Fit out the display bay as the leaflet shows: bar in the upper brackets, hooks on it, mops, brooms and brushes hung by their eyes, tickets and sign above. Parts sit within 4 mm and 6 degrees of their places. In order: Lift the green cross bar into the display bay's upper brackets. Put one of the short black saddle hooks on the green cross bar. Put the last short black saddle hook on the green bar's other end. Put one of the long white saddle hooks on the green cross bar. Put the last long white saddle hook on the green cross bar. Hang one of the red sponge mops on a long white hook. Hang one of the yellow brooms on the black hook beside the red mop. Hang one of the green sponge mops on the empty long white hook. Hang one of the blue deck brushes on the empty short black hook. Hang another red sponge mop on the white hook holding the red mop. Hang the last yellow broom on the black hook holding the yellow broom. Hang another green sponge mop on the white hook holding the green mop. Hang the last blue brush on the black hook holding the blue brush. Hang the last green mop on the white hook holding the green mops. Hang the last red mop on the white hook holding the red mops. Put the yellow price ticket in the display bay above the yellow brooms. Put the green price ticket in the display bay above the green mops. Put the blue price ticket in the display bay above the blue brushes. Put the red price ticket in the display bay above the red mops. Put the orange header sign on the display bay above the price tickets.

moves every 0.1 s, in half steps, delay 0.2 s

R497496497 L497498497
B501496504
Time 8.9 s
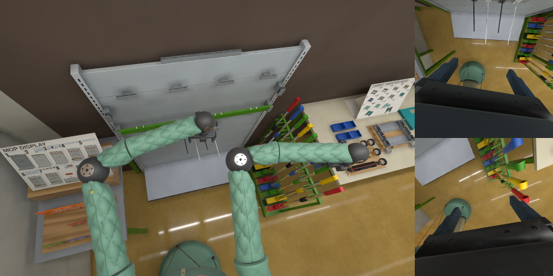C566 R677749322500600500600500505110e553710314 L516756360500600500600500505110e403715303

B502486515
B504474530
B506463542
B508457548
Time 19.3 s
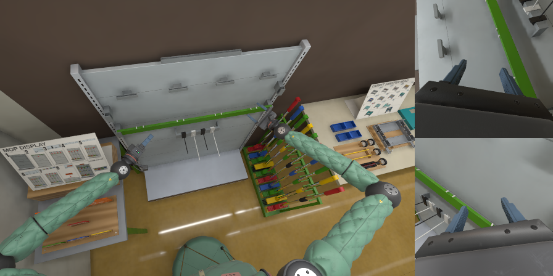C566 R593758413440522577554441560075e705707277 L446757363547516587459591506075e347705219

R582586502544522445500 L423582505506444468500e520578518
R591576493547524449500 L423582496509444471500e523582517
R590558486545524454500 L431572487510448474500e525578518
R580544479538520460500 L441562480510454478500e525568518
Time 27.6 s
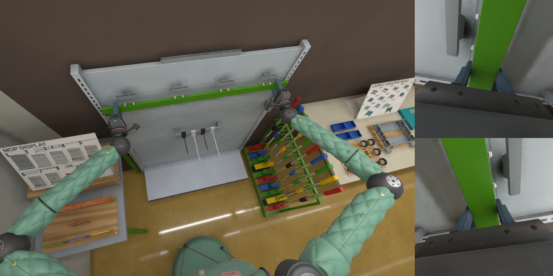C566 R619728441478500598500400500050e701698284 L409729393478500598500600500050e353706233

hold
R500498496 L499500497
R501504492 L502508496
R501512492 L502516496
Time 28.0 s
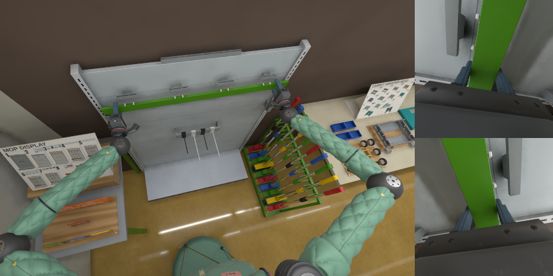C566 R619728441478500598500400500050e701698284 L409729393478500598500600500050e354707233

R500518496 L500524496
R497530497 L499536497e514524522
R497550497 L500546496e513526519
R499566497 L500544496e510520516
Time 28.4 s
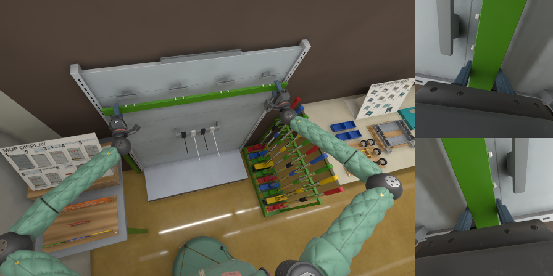C566 R619731440478499598499400499050e701699284 L409733394479499598501600501050e354710234

R501580498 L502540496e508514512
R501586498 L502542496
R502506510500500500500e495500506 L501502507500500500500
Re499496502 L501502507
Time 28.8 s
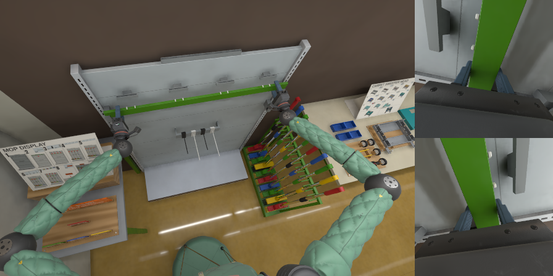C566 R619731440478496598499400496050e699701287 L409737394479498598502600503050e356712237

hold
hold
hold
R501476494501500503500 L497474501504500502500
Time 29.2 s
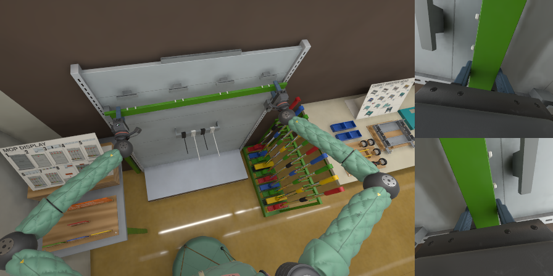C566 R619734442478498598498400497050e699700286 L409739394478500598502600501050e355713235

R501468492 L497468501
R502466490498500504500 L499464502
R502470490 L499462502501500503500
R501476492498500504500 L498462499
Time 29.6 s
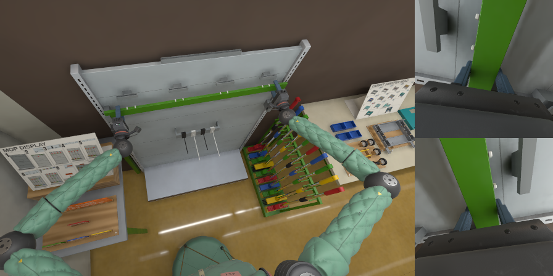C566 R619731441478498598498400498050e700699285 L409736394478499598502600501050e354711234

R499486493 L496470500
L496482500
L496488498
R498492495499498502500
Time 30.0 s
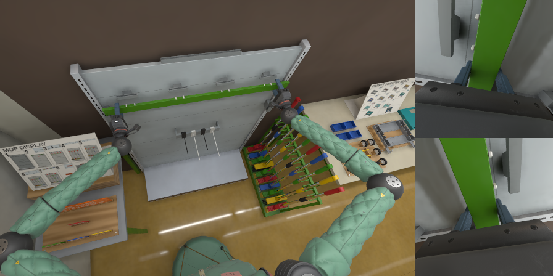C566 R620728441479499598499400499050e701698284 L410731394479499598501600501050e354708234

hold
R500492496
hold
hold
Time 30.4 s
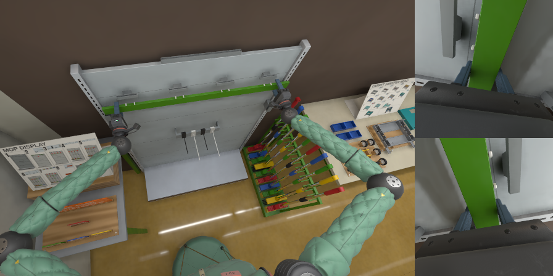C566 R620728441478499598500400499050e701698283 L410730394479499598501600501050e354708234

L497496497
R497496497499500502500 L497496497500500500500
R496502500493500501500 L497496492496498500500
R495508502488498501500 L497498488489498500500
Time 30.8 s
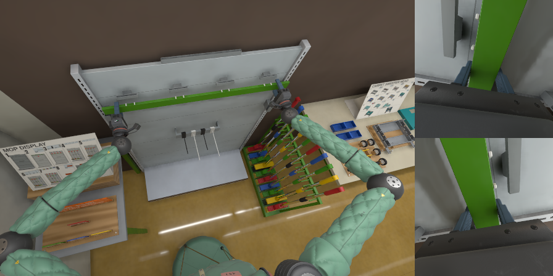C566 R620728441478499598500400499050e701698283 L410730394479499598501600501050e354708234

R496506500 L496498489
R497502497 L497500492
L497502497
R499498497 L497500497
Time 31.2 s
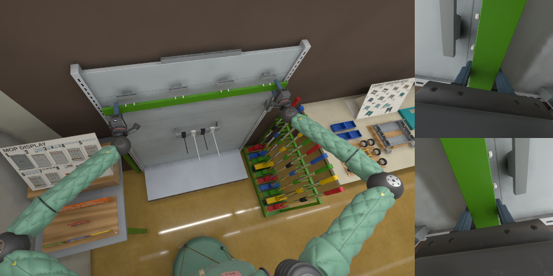C566 R619731441477504597499400504050e701697284 L410730393478504597501600496050e354706234

R498498499499500502500 L496500498e511502520
R497498501 L497498501e512500523
L497500503
R497498501502500501500 L497500501502500501500
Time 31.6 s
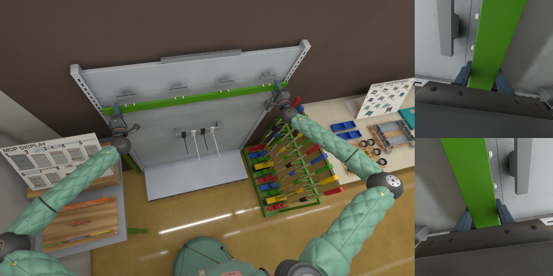C566 R619731442477504597499400504050e701697284 L410731393478504597501600496050e354706234

R499496497505500502500 L497498497506500501500
R499498493507500503500 L499500493508500501500
L499502493506500501500
hold
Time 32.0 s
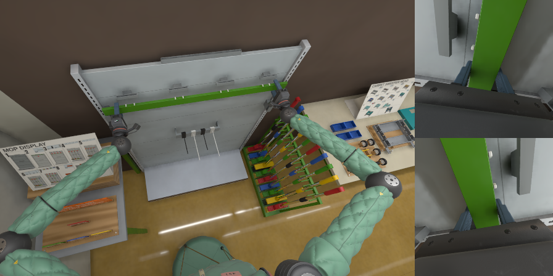C566 R619732442477501597500400501050e700699285 L409732394478501597500600499050e354708234

hold
hold
hold
hold
hold
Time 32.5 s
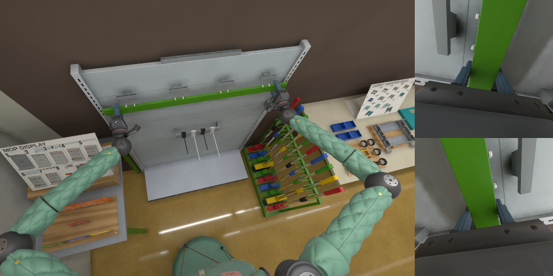C566 R619732442477501597500400501050e700699285 L409733394478500597500600500050e354708234

R500504496 L500506496
R500516496501500503500 L498516495502500501500
R500530496 L498530495
R500534496 L498536495
R500530496 L498534495502498501500e513526519
R498520495 L498524495e512518518
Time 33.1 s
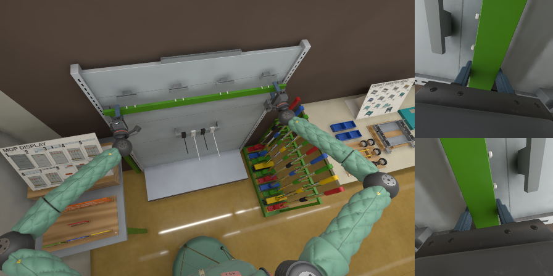C566 R619738442477500597500400500050e699702286 L409738394478500598500600500050e355712234

R498512495501500503500e481506522 L498514495e513512521
Re485500519 L498504495502500501500
hold
R498494495
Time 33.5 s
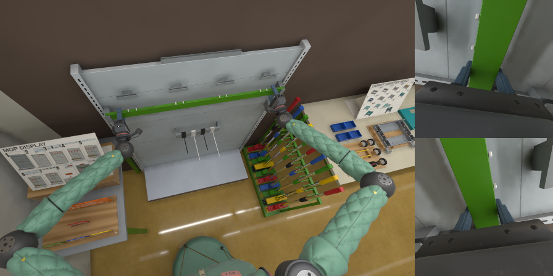C566 R619743442477499597501400500050e699703286 L409743394477499597500600501050e355714235

hold
hold
R501494494500502500525 L500496496502500501525
hold
hold
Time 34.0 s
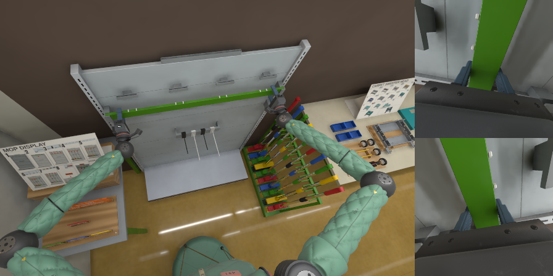C566 R619743442477499597500400500050e699703286 L409743394477499597500600501050e355714235

hold
hold
L500498496500500500500
R497500497 L498500495
